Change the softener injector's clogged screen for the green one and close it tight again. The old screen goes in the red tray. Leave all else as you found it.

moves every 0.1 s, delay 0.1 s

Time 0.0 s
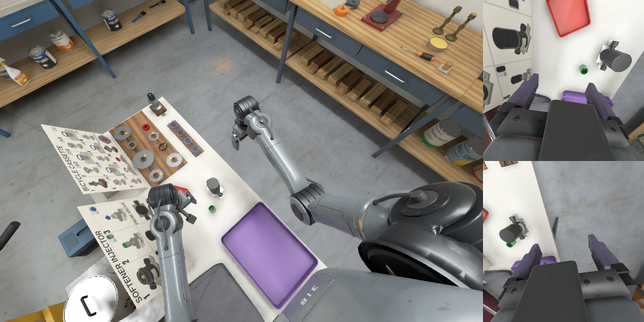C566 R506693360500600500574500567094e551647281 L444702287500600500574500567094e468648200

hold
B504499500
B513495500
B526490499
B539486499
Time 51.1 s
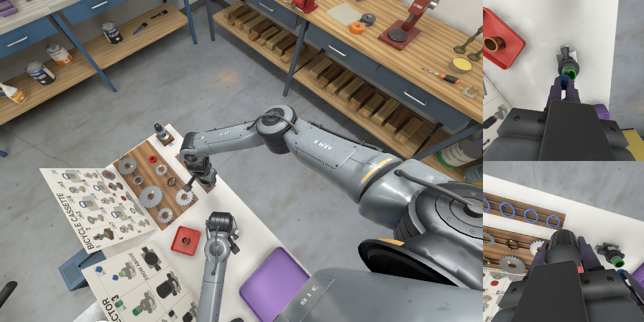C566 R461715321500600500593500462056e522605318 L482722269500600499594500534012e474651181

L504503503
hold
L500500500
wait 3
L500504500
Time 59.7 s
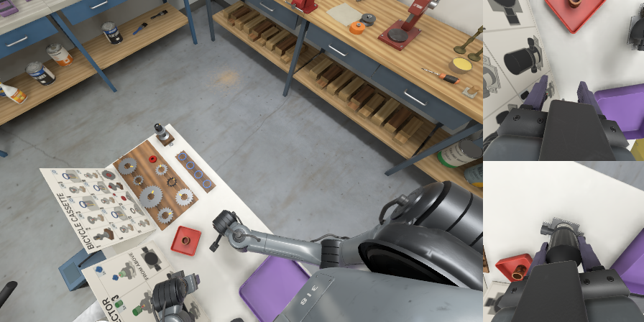C566 R485733272500600500592500461056e564650244 L450715223500600500594500534060e486644142

R500503500500502500500
hold
R500503500500500500510
R500503500500500500508
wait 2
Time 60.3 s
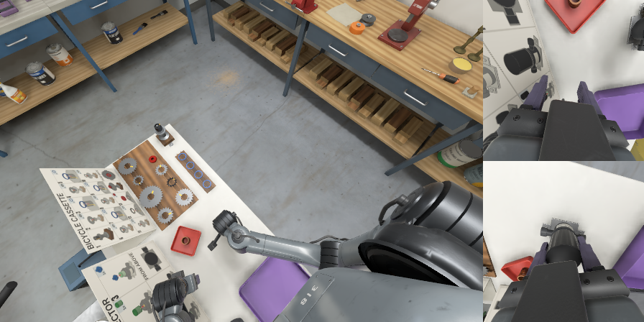C566 R485733272500600500590500457056e563650243 L450715223500600500594500534060e486644142

hold
hold
R499499501500497500500
R499499500500478500500
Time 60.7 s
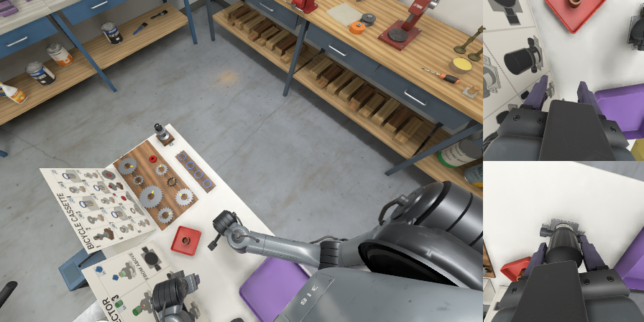C566 R485734272500600500591500458064e563650243 L450714223500600500594500534060e486644142

R500499500500459500500
R501499501500451500500
R500499501500449500500
R500500500499449500500
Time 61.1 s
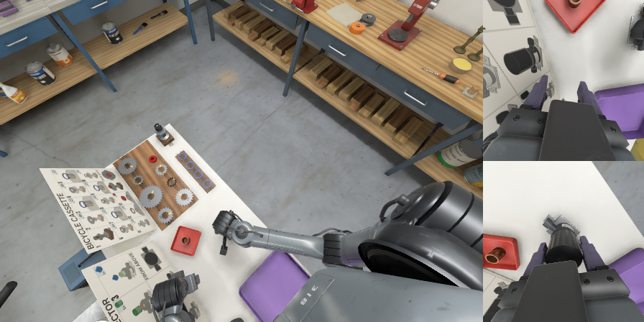C566 R485733272500600501598500519064e567651248 L450715223500600500594500534060e486644142

R500500500499449500500
R500499500499450500500
R501499500500450500500
R500500500500450501500e501499520
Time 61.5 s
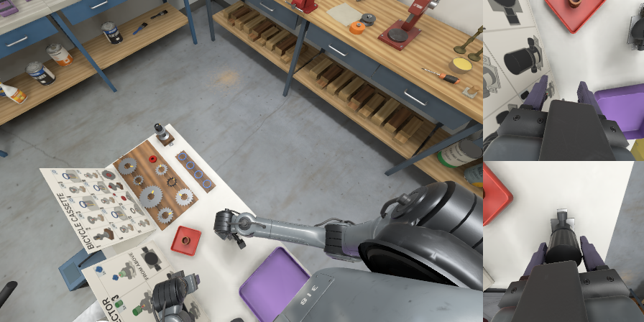C566 R485733272500600500563500577064e569651255 L450715223500600500594500534060e486644142

R500500500499449500500
R500500501499450500500
R499500500499450500500
R500500500500449500500
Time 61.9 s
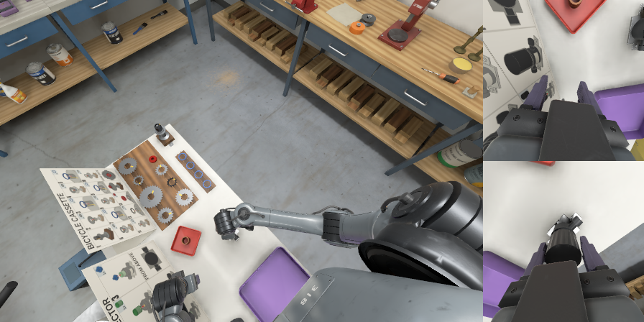C566 R485733272500600500489500599064e569650264 L450715223500600500594500534060e486644142

R500500500500450500500
R500501500500450500500
R499500500500450500500
R500500501500450499500
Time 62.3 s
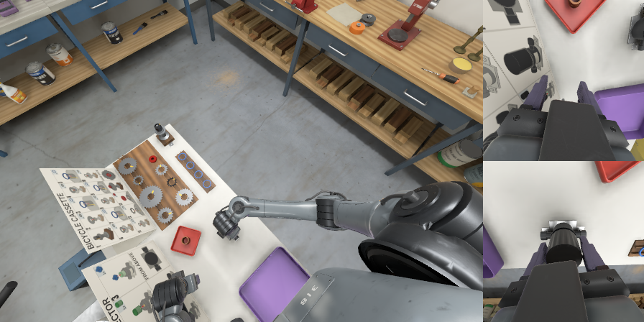C566 R485733272499600500422499562064e565649275 L450715223500600500594500534060e486644142

R500500500499449499500
R500500500499449500500
R500500500500450500500
R501500500500450500500
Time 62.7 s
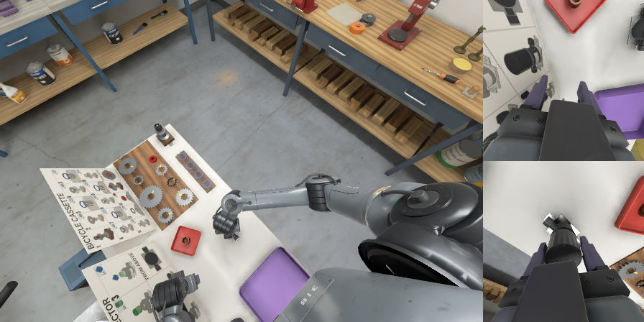C566 R485733272500600500403500478064e559644288 L450715223500600500594500534060e486644142

R500500500499450500500
R500500500500450500500
R500500500500449500500
R500500500500449499500e485488515
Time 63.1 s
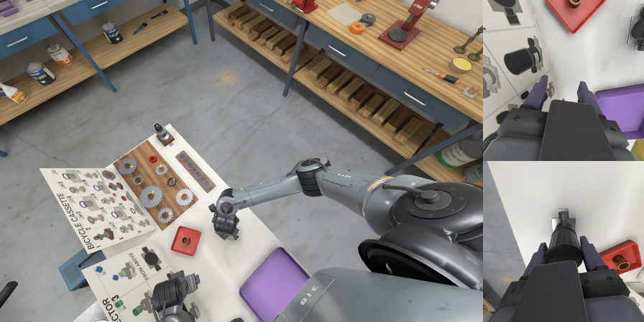C566 R485733272500600500447500415064e552638298 L450715223500600500594500534060e486644142

R499500500500450499500
R499500499499449500500
R500499500499449500500
R501499501500450500500 L500500500
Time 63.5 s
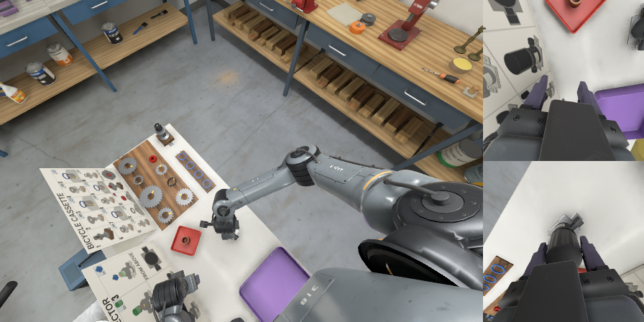C566 R485733272500600500523500403064e545632305 L450714223500600500594500534060e486644142

R500500500500450500500
R499500499500449500500
R499500500500453500500
R500500501500471500500
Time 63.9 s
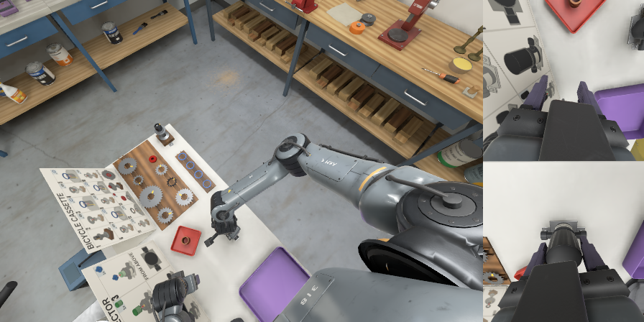C566 R484733272500600500585500447064e537625310 L450714223500600500594500534060e486644142

hold
R501500499
R501500499500500499480
R500500500
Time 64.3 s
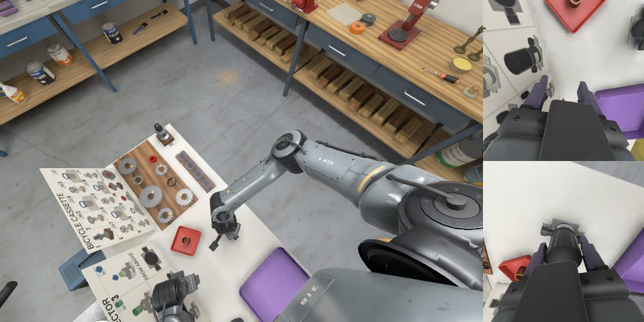C566 R485733272500600500593500462064e534622311 L450714223500600500594500534060e486644142

hold
hold
hold
hold
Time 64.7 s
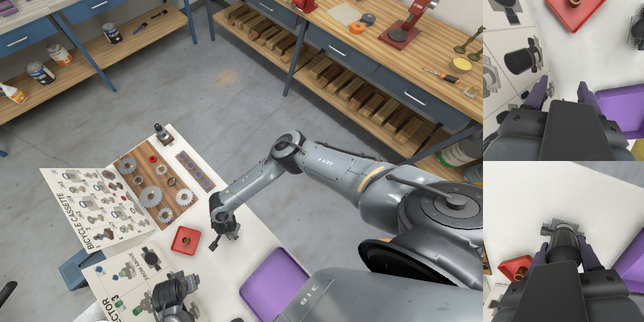C566 R485733272500600500593500462056e534622311 L450714223500600500594500534060e486644142

R500500500500504500500
R500500500500522501500
R500500500500542501500e519515494
R500500500500550501500
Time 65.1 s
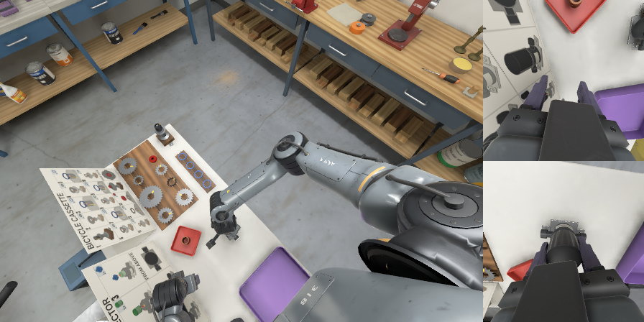C566 R485733272500600500581500441056e535624310 L449714223500600500594500534060e486644142

R500500500500551501500
R500500500500551501500
R500500500500550500500
R499500501500550500500
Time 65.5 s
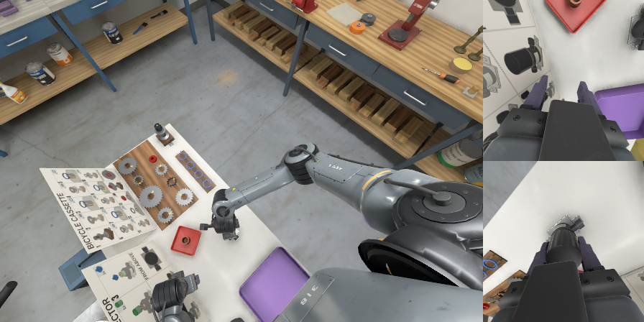C566 R485733272501600500515500401056e544631306 L450714223500600500594500534060e486644142

R499500501501551500500
R500500501501551500500e518515482
R500500501501551500500
R500500501501551500500
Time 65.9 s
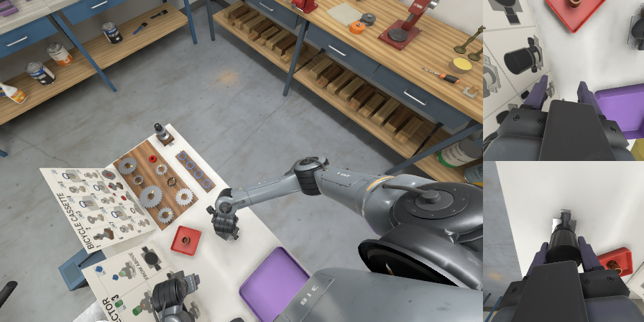C566 R485733271500600499440500420056e551637299 L450714223500600499594500534060e486644142

R500500501501551500500
R500500501501551500500
R500500501501550500500
R500500501500551500500
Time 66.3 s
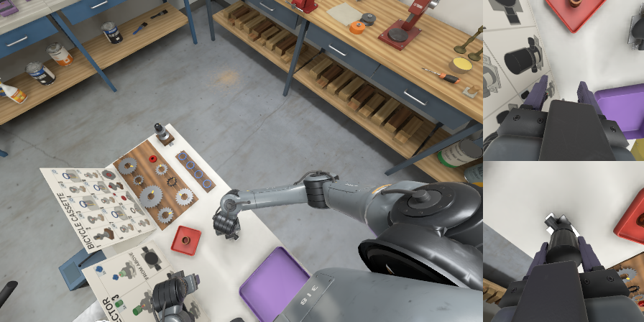C566 R485733271500600499401500486056e558643290 L450715223500600499594500534060e486644142

R500500501500551500500e514512470
R500500501500550499500
R500500501500551499500
R501500501500551500500
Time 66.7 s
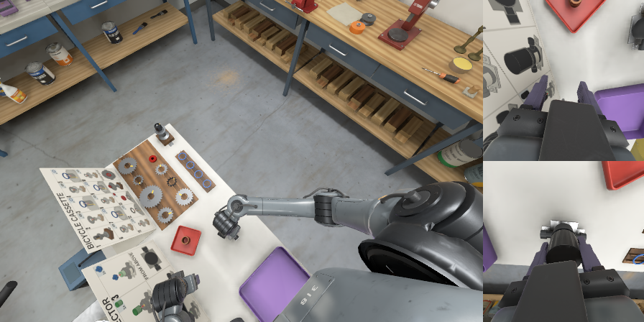C566 R484733271499600500415500552056e564648277 L450714223500600499594500534060e486644142

R501500501500550500500
R501500501500551499500
R501500501500551499500
R501500501500550500500
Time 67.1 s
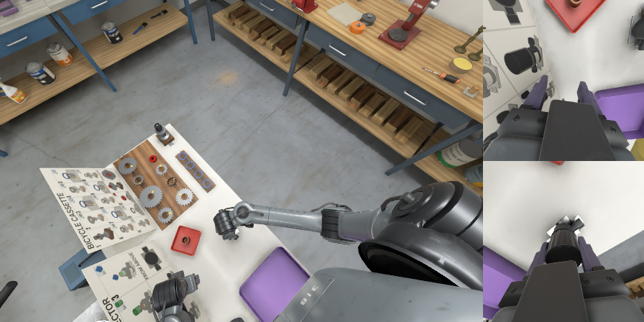C566 R484734272500600500488500599056e568650266 L450714223500600499594500534060e486644142

R501500500500550500500
R501500500499551500500
R501500500499551500500
R501500500499551500500
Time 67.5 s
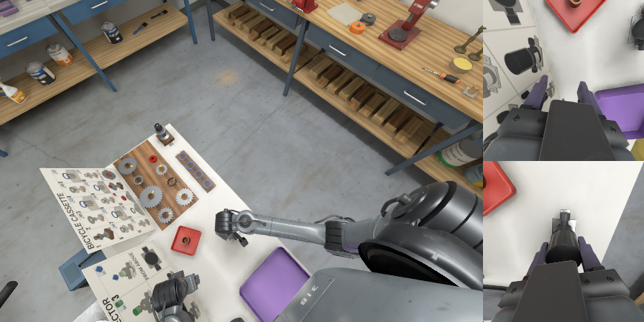C566 R484734272500600501554500584056e570651257 L449714223500600499594500534060e486644142

R501500500499550500500
R500500500499550500500
R500500500499551500500
R500500500500551500500
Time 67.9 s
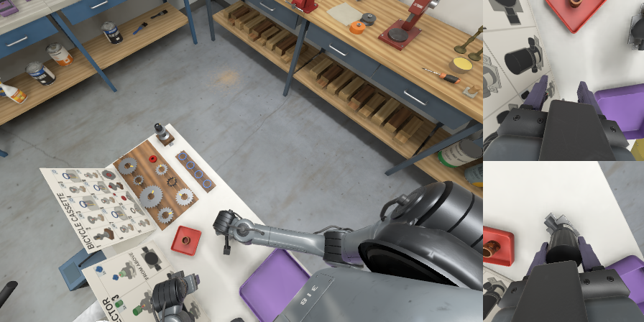C566 R485734272500600500599500511056e568651250 L450714223500600499594500534060e486644142

R500500500500547500500
R500500500500528501500
R500500500500509501500
hold
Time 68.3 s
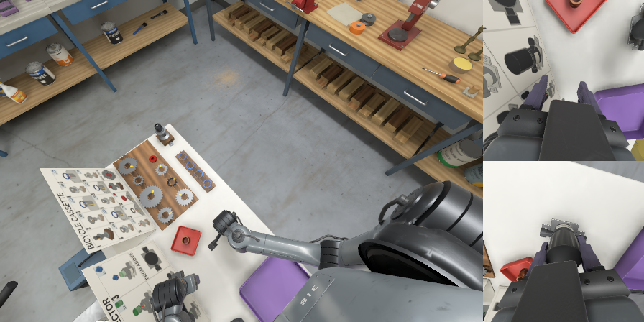C566 R485734272500600500590500457056e564650244 L449714223500600499594500534060e486644142

hold
R500500500500499500510
R500500500500499500509
hold
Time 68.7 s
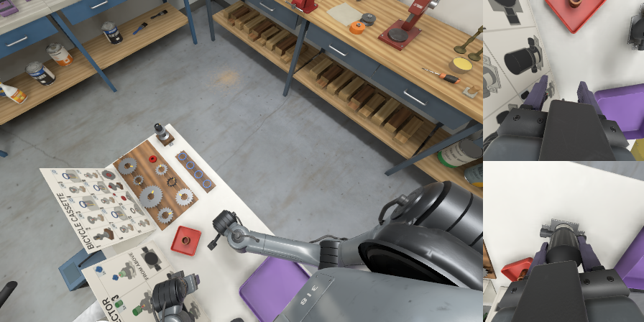C566 R485734272501600500590500456056e563650243 L450714223500600500594500534060e486644142

hold
R499500500500488501500
R499500500500467501500
R500500500500453500500
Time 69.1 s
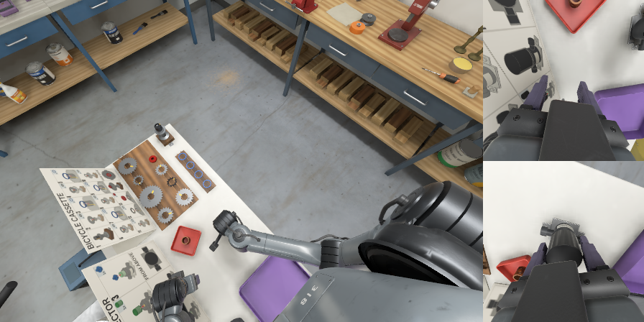C566 R485734272500600500596500470065e564650244 L449714223500600500594500534060e486644142

R500499501500449500500
R499499500500449500500
R500500499499449500500
R500501500499449500500
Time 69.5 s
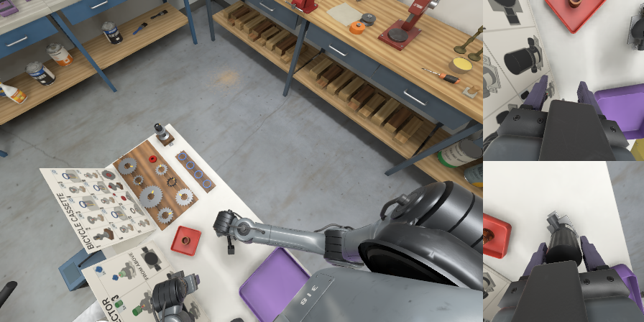C566 R485734272500600501588500547065e568651251 L450714223500600500594500534060e486644142

R500500500500450500500
R500500500500450500500
R500500500500450500500e498498521
R500500500499449500500
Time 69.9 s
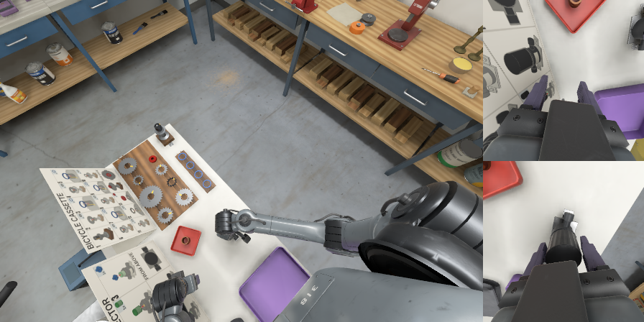C566 R485734272500600501529500596065e569651258 L450714223500600500594500534060e486644142

R500500501499449500500
R500500500500450500500
R500500500500450500500
R500500500500450500500
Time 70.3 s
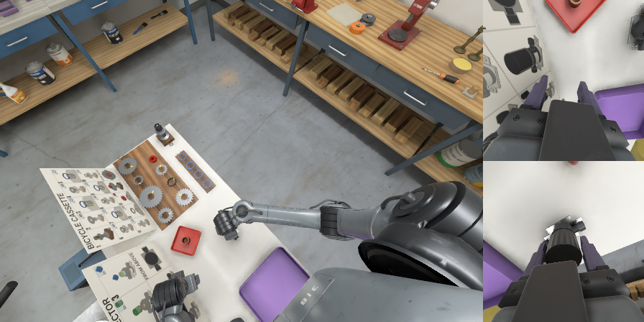C566 R485734272500600501452499588065e568650268 L450715223500600500594500534060e486644142

R500500500500450500500
R500500500499450499500
R499500500499449499500
R499500500500449500500
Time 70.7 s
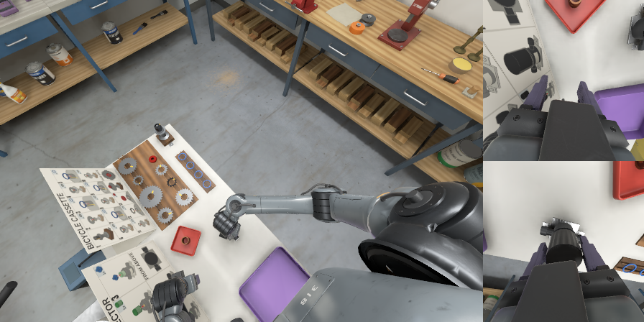C566 R484734272500600500404500527065e563647280 L450715223500600500594500534060e486644142

R501500500500450500500
R501500500500450500500
R500500500499450500500
R499500500499450499500
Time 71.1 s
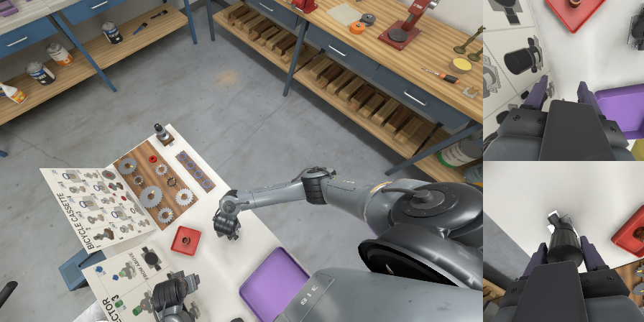C566 R485734272500600501409500459065e556642293 L450715223500600500594500534060e486644142

R500500501500450500500
R500499500500449500500
R501500500500449500500e485488514
R499500500500449500500
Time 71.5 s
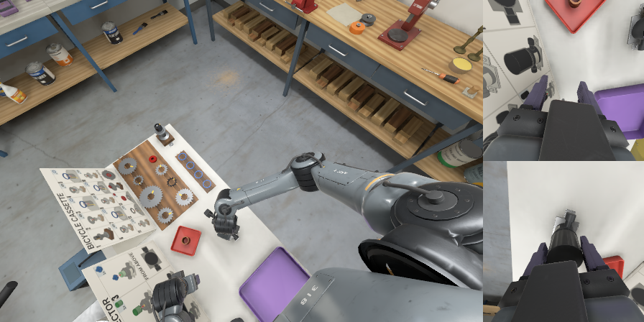C566 R485734272500600500464500407065e549635302 L450715223500600500594500534060e486644142

R500500500500450500500
R499499500499450500500
R500500499499449499500
R500500499500449500500
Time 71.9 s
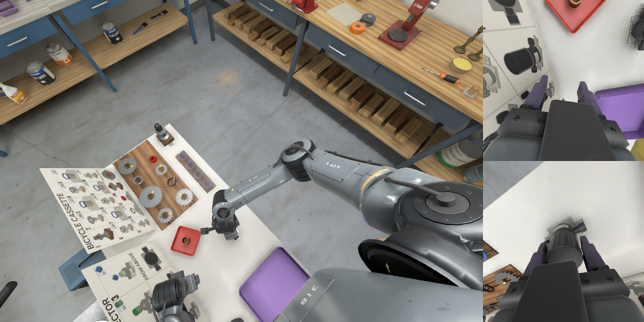C566 R485734272500600500541500409065e542629307 L450714223500600500594500534060e486644142

R499500500500449500500
R500499501500461500500
R500499500500482500500
hold
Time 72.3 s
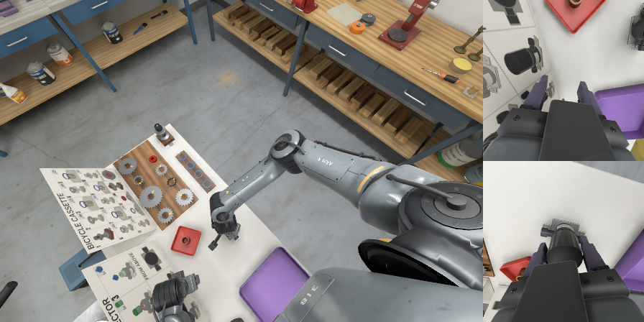C566 R485734272500600500592500462065e534622311 L449714223500600500594500534060e486644142

hold
R499500501500501500479
hold
R500500500
